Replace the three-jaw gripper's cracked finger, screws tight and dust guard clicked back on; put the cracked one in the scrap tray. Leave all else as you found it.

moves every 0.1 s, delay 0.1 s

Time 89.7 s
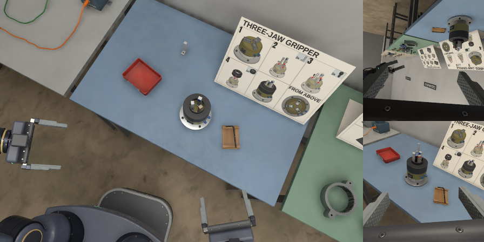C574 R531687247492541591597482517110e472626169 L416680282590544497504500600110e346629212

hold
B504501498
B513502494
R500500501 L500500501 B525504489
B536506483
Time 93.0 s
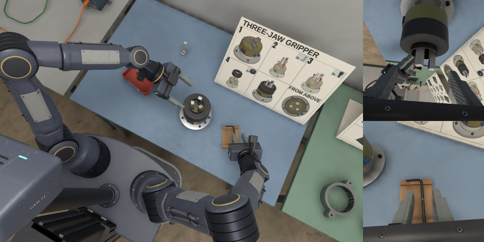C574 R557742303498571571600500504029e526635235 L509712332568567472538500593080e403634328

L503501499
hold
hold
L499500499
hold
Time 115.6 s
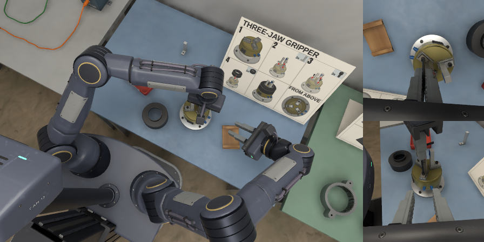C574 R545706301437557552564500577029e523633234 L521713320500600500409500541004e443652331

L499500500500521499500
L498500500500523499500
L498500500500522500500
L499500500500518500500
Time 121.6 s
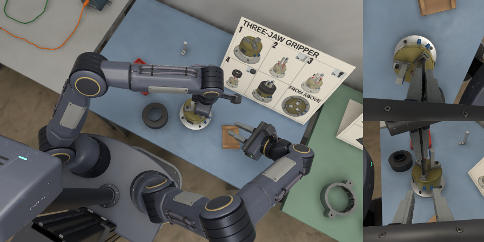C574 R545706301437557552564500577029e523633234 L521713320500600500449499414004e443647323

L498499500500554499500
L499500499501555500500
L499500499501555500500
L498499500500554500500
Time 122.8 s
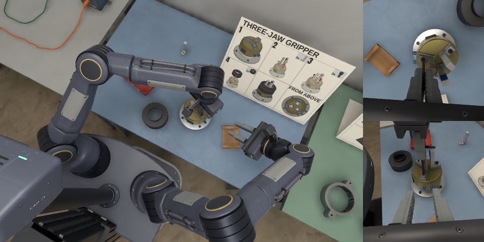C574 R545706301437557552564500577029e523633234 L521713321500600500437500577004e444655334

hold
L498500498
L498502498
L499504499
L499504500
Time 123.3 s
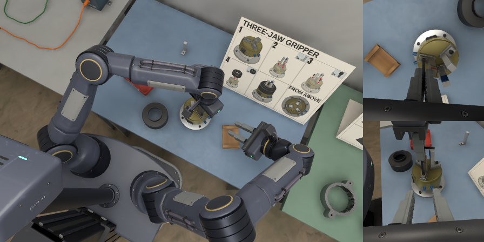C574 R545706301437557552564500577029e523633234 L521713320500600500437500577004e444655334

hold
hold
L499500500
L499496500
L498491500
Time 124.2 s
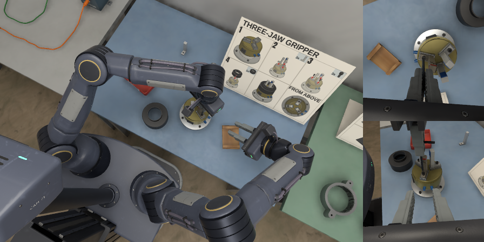C574 R545706301437557552564500577029e523633234 L521709320500600500437500577004e444653332

L499498499
hold
hold
L499507501
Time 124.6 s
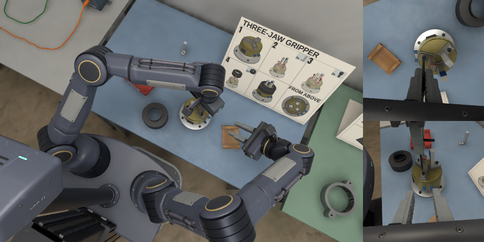C574 R545706301437557552564500577029e523633234 L521708320500600500437500577004e444653332

L499514502
L498512501
L498506500
L499504499
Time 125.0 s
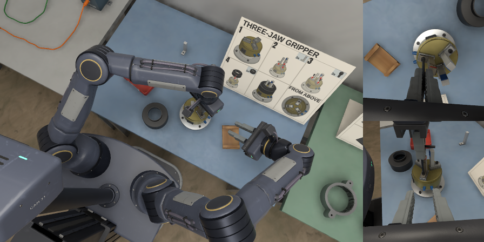C574 R545706301437557552564500577029e523633234 L521713320500600500436500577004e444654333

L499505500
hold
hold
L498500500500477500500
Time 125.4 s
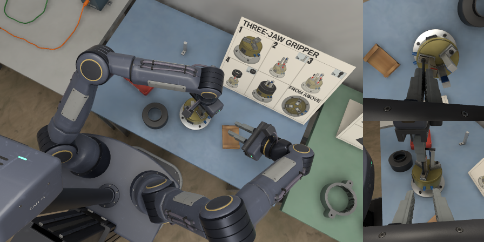C574 R545706301437557552564500577029e523633234 L521714320500600500437500577004e444655334

L498500500500454500500
L498500499501446500500
L499500499501446500500
L499500500500445500500e501495492
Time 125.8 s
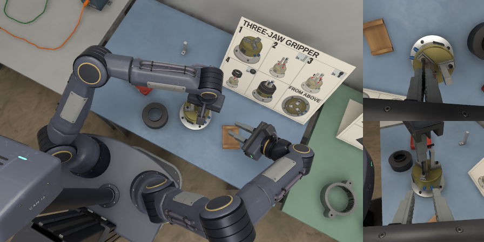C574 R545706301437557552564500577029e523633234 L521714320500600500401500514004e443651330

L499500500500446500500
L498500500500446500500
L498500500500446500500
L498500500500445500500
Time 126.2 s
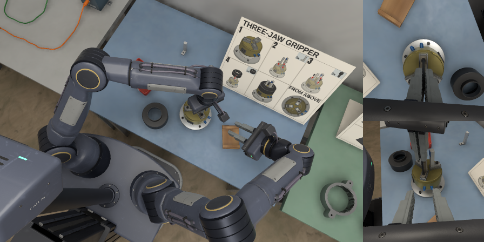C574 R545706301437557552564500577029e523633234 L521714320501600499416500446004e443649327

L498500500500445501500
L498500500500445501500
L498500500500446501500
L498500500501445501500
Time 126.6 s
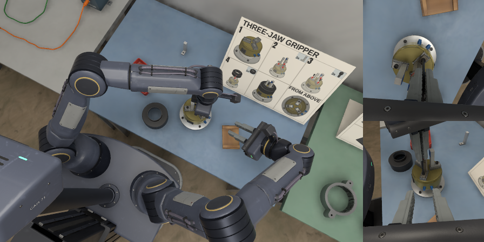C574 R545706301437557552564500577029e523633234 L521714320501600499482499402004e443646322

L498500500501446501500
L498500500500447500500
L498500500500446500500
L498500499500446501500
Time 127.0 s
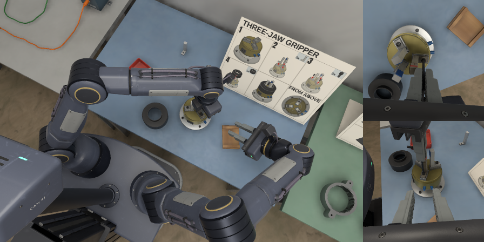C574 R545706301437557552564500577029e523633234 L521714320501600500568499426004e443643315

L498500499500446501500
L498500499500446500500
L498500499500445500500e503498490
L498500499500445500500
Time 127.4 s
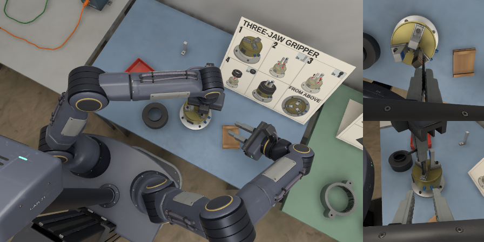C574 R545706301437557552564500577029e523633234 L521714320501600500599499488004e444642310

L499500499500445500500
L499500499500445501500
L499500499500447500500
L498500499500447500500
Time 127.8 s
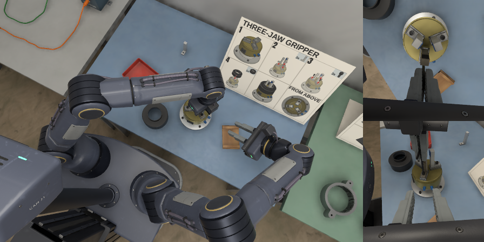C574 R545706301437557552564500577029e523633234 L521714320500600500569500572004e446641304

L498500500500450500500
L499499500500467500500
L499497500
L499495499
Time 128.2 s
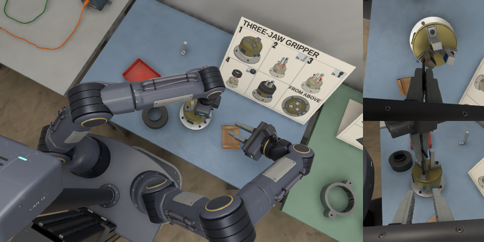C574 R545706301437557552564500577029e523633234 L521714320500600500527500596004e446641300

L498494499500504500500
L498496499500523500500
L499498500500543500500
L499499500500552499500
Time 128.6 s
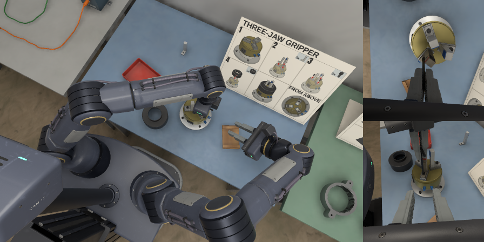C574 R545706301437557552564500577029e523633234 L521712320500600500557500582004e446641302

L498500500500555499500
L498500500500554500500
L499499500501554500500
L499499500500555500500
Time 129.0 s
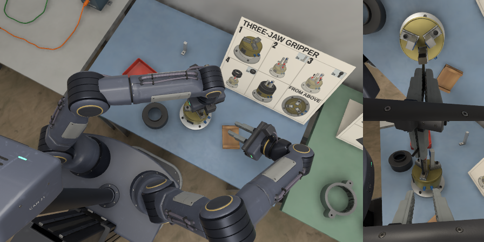C574 R545706301437557552564500577029e523633234 L521713320500600500599500515004e444642308

L498499499500555500500
L498499499500554500500
L498499499500554500500
L499500500500554500500
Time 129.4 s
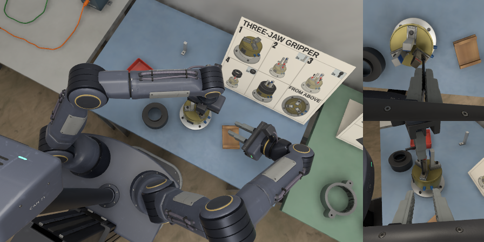C574 R545706301437557552564500577029e523633234 L521712320500600500584500446004e444642312

L499500500500553500500
L498499500500554500500
L498499500500555500500
L499500499500555499500
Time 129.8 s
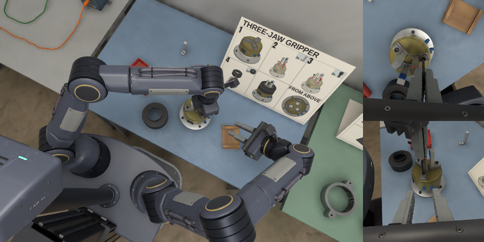C574 R545706301437557552564500577029e523633234 L521712320500600500508500400004e443645319

L499500499500554499500
L498499500501555500500
L498499500501555500500e501508514
L499499500500553500500
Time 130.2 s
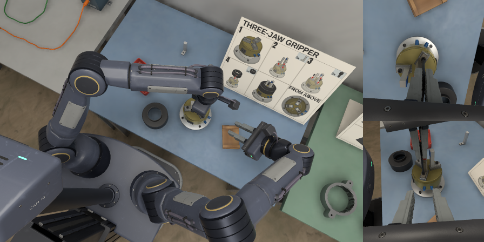C574 R545706301437557552564500577029e523633234 L521713320500600500440500420004e443646323

L499499499500554500500
L499499499500554500500
L498499499500554500500
L498499500500554499500
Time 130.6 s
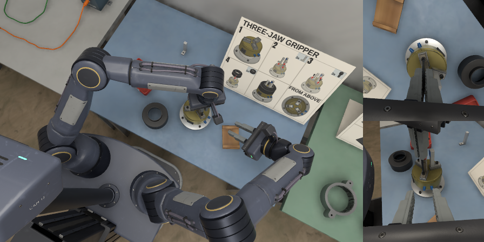C574 R545706301437557552564500577029e523633234 L521712320500600500400500498004e443650329

L498500500500555500500
L499500499500555500500
L499499499500551500500
L498499500500531499500
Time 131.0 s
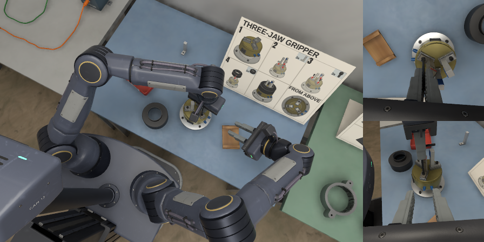C574 R545706301437557552564500577029e523633234 L521713320500600500423500564004e444653332

L498499500500511500500
L499499500500502500500
hold
L498500499
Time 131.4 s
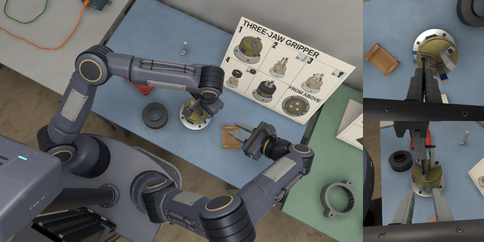C574 R545706301437557552564500577029e523633234 L521712321500600500436500577004e444654333

L498500499
L499501499
L499503499
L498505499
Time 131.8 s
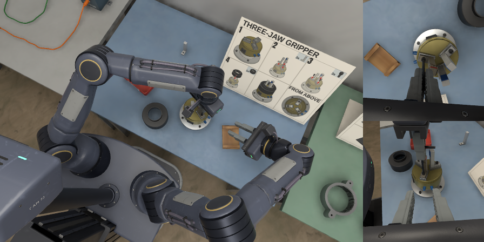C574 R545706301437557552564500577029e523633234 L521713320500600500436500577004e444654333

hold
hold
L499501500500477500500
L499501500500455500500e501496495
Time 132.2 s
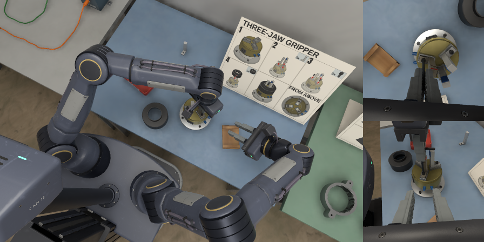C574 R545706301437557552564500577029e523633234 L521714320500600500427500568004e444653333

L499501500500446500500
L499501500500445500500
L499501499500445500500
L498501499500444500500
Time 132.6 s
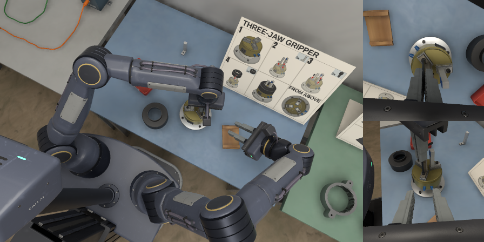C574 R545706301437557552564500577029e524633234 L521714320500600500400500505004e443651330

L498501499500445500500
L498501500500445500500
L499501500500445500500
L499501500500445500500
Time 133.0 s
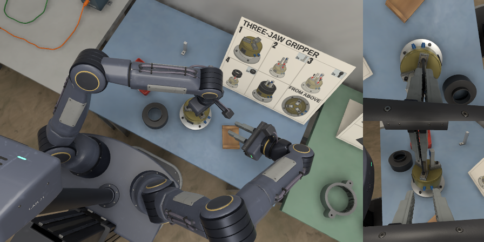C574 R545706301437557552564500577029e524633234 L521714320501600500436500423004e443647324

L498501499500445500500
L498501499500445500500
L498501499500444500500
L499501499500445501500e503499490
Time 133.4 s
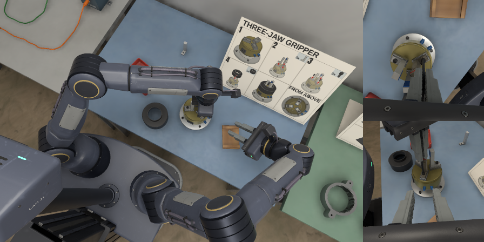C574 R545706301437557552564500577029e524633234 L521714320501600500502500400004e443645320

L498501500499445501500
L498501500499446500500
L498501499500444500500
L498501499500445500500
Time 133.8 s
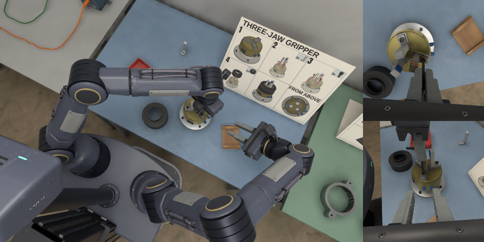C574 R545706301437557552564500577029e523633234 L521714320500600500580500440004e444643314

L498501499500444500500
L498501499500445500500
L499501499500444500500
L499501499500445500500
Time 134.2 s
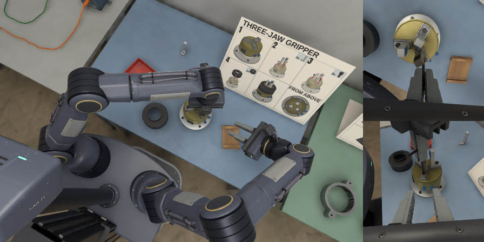C574 R545706301437557552564500577029e523633234 L521714320501600500600499508004e444642309

L499501499500445500500
L499501499500445500500
L499501499500444500500
L499500499500450500500
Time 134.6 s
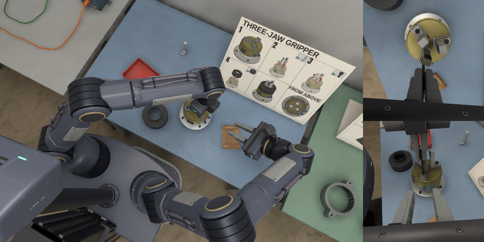C574 R545706301437557552564500577029e523633234 L521714320500600500553500585004e446641302

L498499499500468499500
L498497499500487499500
L499496499
L499495499500503500500
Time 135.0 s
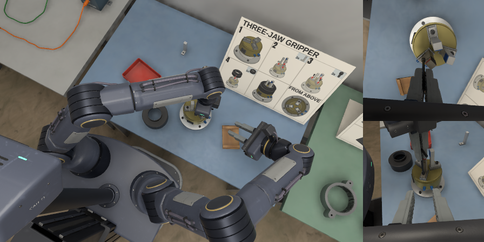C574 R545706301437557552564500577029e523633234 L521713320500600500527500596004e446641300

L499496499500523500500
L498498500500543500500
L498499500500552500500
L499500500500554500500
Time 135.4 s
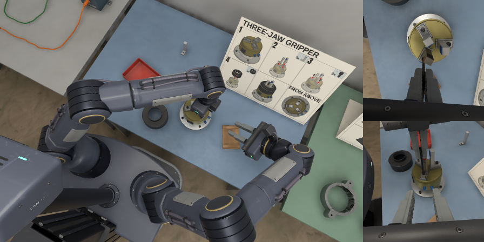C574 R545706301437557552564500577029e523633234 L521712320500600500573500568004e445641303

L499499500500553500500
L498499500500554500500
L498499500500555500500
L498500499500556500500
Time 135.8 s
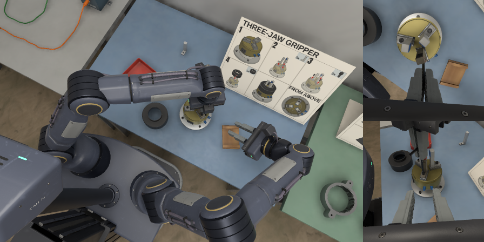C574 R545706301437557552564500577029e523633234 L521712320500600500600500495004e444642309

L499499499500555500500
L499499500500553500500
L499499500500555500500
L498500500500554500500
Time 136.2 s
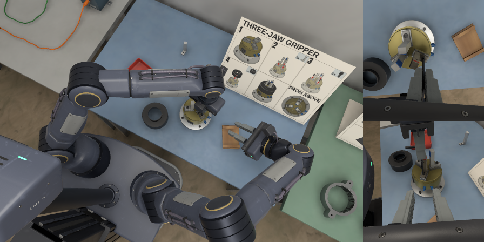C574 R545706301437557552564500577029e523633234 L521712320500600500572500430004e444643313

L498500499501554500500
L498500499500555500500
L499499499500554500500
L499499500500554499500e500507515
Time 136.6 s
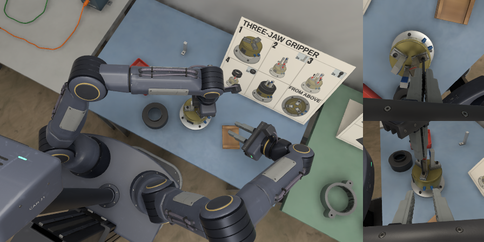C574 R545706301437557552564500577029e523633234 L521712320500600500487500401004e443645320

L498499500500553499500
L498499500500554500500
L499499499501555500500
L499500499501555500500
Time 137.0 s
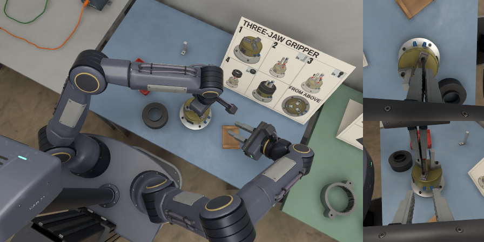C574 R545706301437557552564500577029e523633234 L521712320500600500419500441004e443648325

L498500500500554500500
L498499500500554500500
L499499500500555500500
L499499499500555500500
